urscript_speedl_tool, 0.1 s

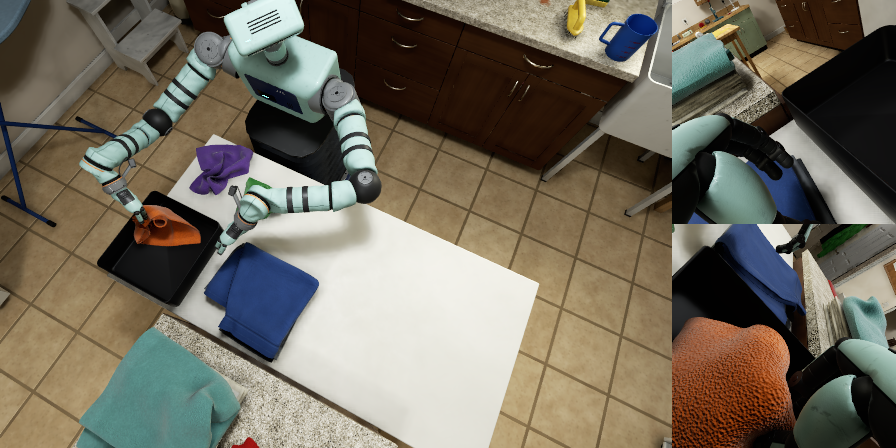R -580 1081 451, -4 98 -22, 68 -14 -72, 6, tips 9 20 104, 18 38 104, 3 39 106. L -314 1071 380, -31 94 15, 52 4 85, 46, tips 13 -10 104, 18 -69 105, 3 -69 105. Base. Camera 2014, 1 93 37, 100 -1 0

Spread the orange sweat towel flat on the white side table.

speedl(in_tool([-0.006, 0.023, -0.075, -0.06, 0.11, 0.02]), a=5) # right
rq_move(255) # right
set_thumb([0.000, 0.000, 0.000]) # right
set_index([0.000, 0.000, 0.000]) # right
set_middle([0.000, 0.000, 0.000]) # right
speedl(in_tool([0.000, 0.000, 0.000, 0.00, 0.00, 0.00]), a=5) # left
rq_move(108) # left
set_thumb([0.000, 0.000, 0.000]) # left
set_index([0.000, 0.000, 0.000]) # left
set_middle([0.000, 0.000, 0.000]) # left
set_base([0.000, 0.000, 0.00])
